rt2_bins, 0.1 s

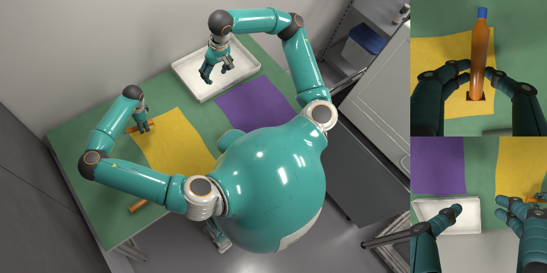R 366 -64 339, 0 0 -100, 0 100 0, 49, tips 0 -34 145, 12 33 147, -12 33 147. L 487 218 69, 4 1 -100, 99 -15 4, 18, tips 0 16 145, 12 -18 146, -12 -19 146. Base. Camera -161 372 1201, 36 -27 -89, -57 -82 2

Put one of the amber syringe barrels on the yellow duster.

0 128 128 128 128 128 128 154 128 128 128 128 128 128 128 128 128 112 118 127 128 127 132 248 128 128 128 128 128 128 128 128 128 128 128 128
